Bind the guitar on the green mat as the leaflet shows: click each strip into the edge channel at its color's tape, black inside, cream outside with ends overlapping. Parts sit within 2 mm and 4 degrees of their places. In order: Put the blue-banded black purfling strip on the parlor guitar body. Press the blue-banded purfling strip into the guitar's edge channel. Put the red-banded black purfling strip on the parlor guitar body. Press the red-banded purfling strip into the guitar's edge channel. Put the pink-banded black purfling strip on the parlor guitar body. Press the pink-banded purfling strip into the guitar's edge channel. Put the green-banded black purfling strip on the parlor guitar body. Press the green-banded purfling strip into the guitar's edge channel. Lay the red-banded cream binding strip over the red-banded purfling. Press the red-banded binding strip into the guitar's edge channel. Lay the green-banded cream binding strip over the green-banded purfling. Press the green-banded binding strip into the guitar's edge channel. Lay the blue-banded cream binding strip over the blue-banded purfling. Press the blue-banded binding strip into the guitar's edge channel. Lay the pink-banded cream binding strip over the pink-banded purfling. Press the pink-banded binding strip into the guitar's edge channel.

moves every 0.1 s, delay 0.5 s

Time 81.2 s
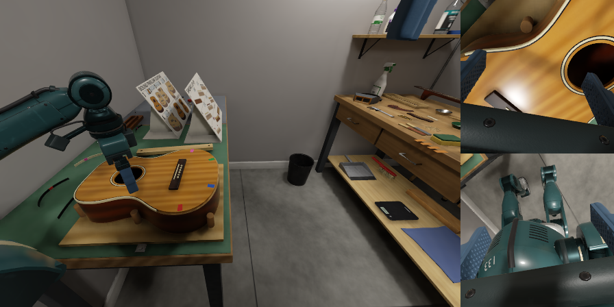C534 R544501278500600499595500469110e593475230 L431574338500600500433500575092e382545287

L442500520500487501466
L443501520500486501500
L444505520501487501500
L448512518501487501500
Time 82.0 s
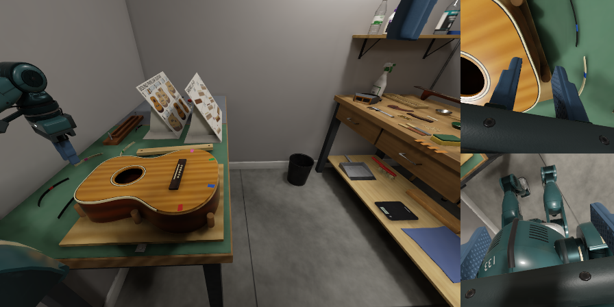C534 R544501278500600499595500469110e593475229 L382574354501600500410501543022e380543283

L500543500500491501500
L500532500501494500500
L500517500
hold
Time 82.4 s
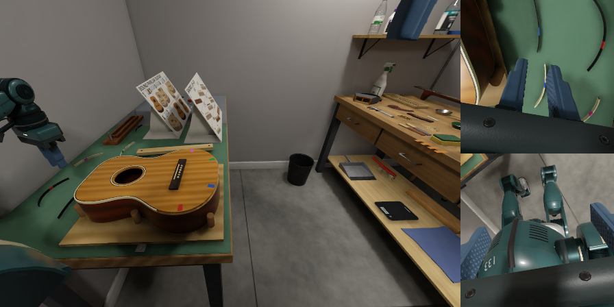C534 R544501278500600499595500469110e593475229 L372588357501600500404501528022e380545283

hold
L500500500
hold
L500502501
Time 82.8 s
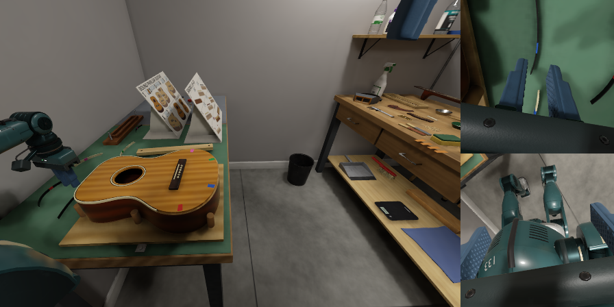C534 R544501278500600499595500469110e593474229 L372605358500600500401500517022e380547283

L501504502500499500500
L501506503
L500506503
L500506502500499500500
L501505502
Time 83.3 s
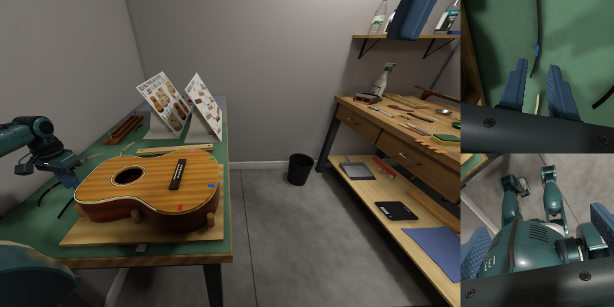C534 R544501278500600499595500469110e593475230 L372606358500600500401500517022e380547283

L500505501
L500505501
L500506500
L500506500
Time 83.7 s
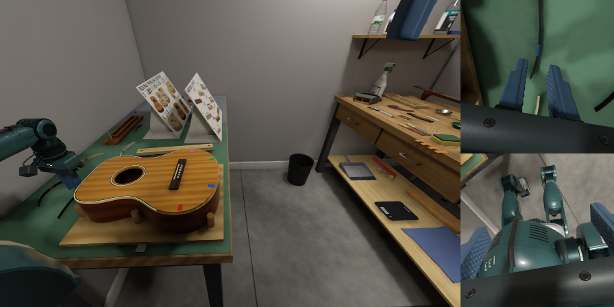C534 R544501278500600499595500469110e593474229 L372608359500600500401500515022e380548284

L500506500
L500506500
L500506500
L500505500
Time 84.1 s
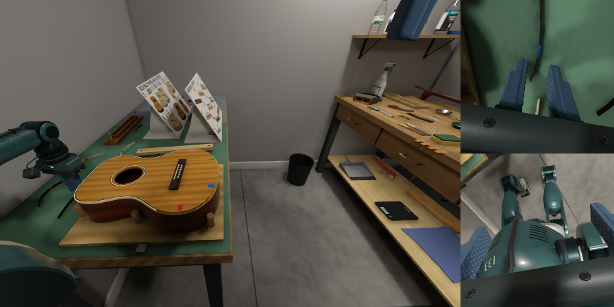C534 R544501278500600499595500469110e593475229 L372611359500600500401500515022e381549284

L500505500
L500500500
hold
hold
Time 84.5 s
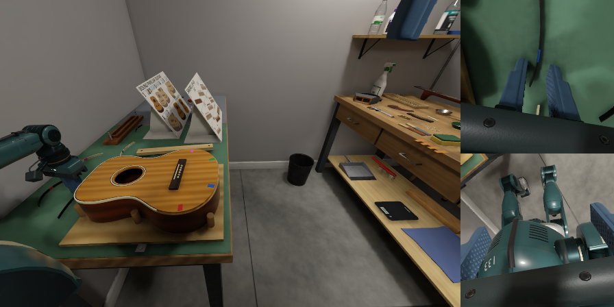C534 R544501278500600499595500469110e593475229 L372613359500600500401500515022e381550285

hold
hold
hold
L501498500
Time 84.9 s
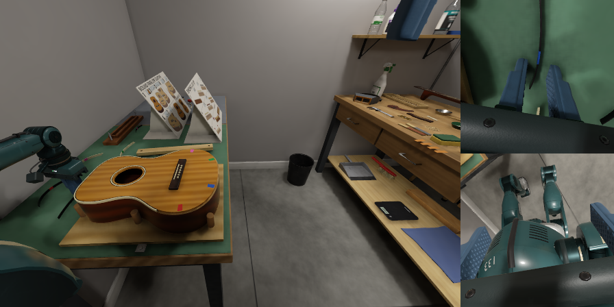C534 R544501278500600499595500469110e593474229 L372614359500600500401500515022e381550285

L501497500
L500497500
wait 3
L500500500500500500478
hold
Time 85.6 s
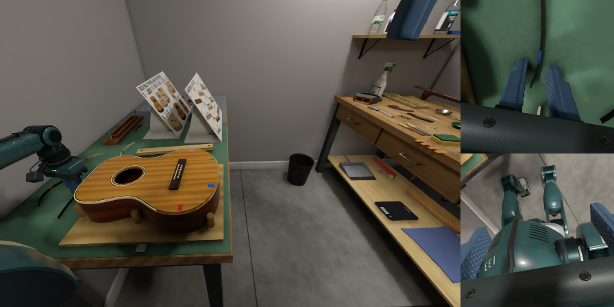C534 R544501278500600499595500469110e593474229 L373613359500600500401500515022e381549284

hold
hold
hold
hold
L500493500500501500500
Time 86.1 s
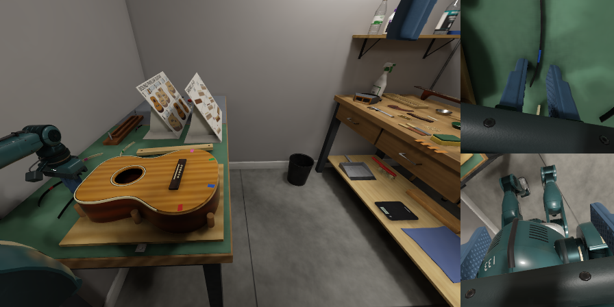C534 R544501278500600499595500469110e593475230 L373613359500600500401500515013e381549284

L500480500500502500500
L500463500500510500500
L500449500500525500500
L504443500500536500500
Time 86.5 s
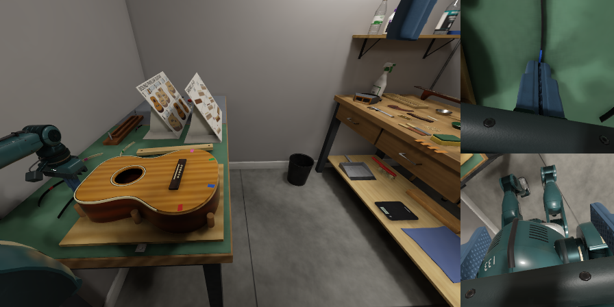C534 R544501278500600499595500469110e593475230 L373613359500600500401500515001e381549284

L513443498499540500500
L527454495499540500500
L543471492500539500500
L554485489500540500500
